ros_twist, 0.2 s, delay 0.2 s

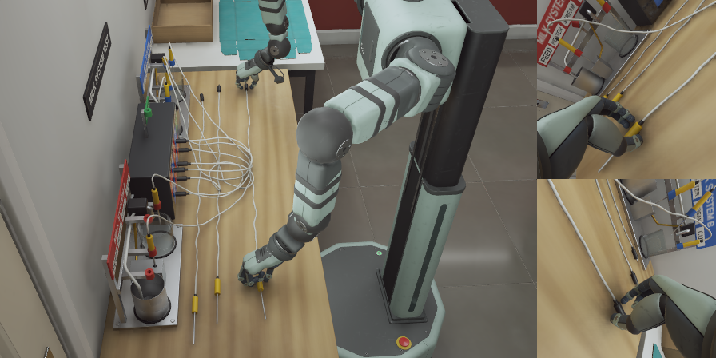R 395 -435 13, 2 -34 -94, 100 2 2, 11, tips 12 23 105, 13 56 105, 6 36 62, -8 34 56. L 399 343 13, -1 1 -100, -100 -7 1, 21, tips 13 -22 104, 20 -56 105, 5 -57 105, -8 -34 55. Base. Camera 437 1112 1039, -6 -73 -68, -100 7 1

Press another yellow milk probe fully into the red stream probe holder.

right_twist: {linear: {x: 0.000, y: 0.000, z: 0.000}, angular: {x: 0.00, y: 0.00, z: 0.00}}
right_gripper: {position: 0.005}
right_thumb: {thumb_x: -0.004, thumb_y: 0.025, thumb_z: -0.001}
right_index: {index_x: 0.000, index_y: -0.017, index_z: 0.000}
right_middle: {middle_x: 0.000, middle_y: 0.000, middle_z: 0.000}
right_ring: {ring_x: 0.000, ring_y: 0.000, ring_z: 0.000}
left_twist: {linear: {x: 0.000, y: 0.000, z: 0.000}, angular: {x: 0.00, y: 0.00, z: 0.00}}
left_gripper: {position: 0.014}
left_thumb: {thumb_x: -0.001, thumb_y: -0.018, thumb_z: 0.001}
left_index: {index_x: 0.000, index_y: 0.026, index_z: 0.000}
left_middle: {middle_x: 0.000, middle_y: 0.025, middle_z: 0.000}
left_ring: {ring_x: 0.000, ring_y: 0.000, ring_z: 0.000}
cmd_vel: {linear: {x: 0.000, y: 0.000}, angular: {z: 0.00}}
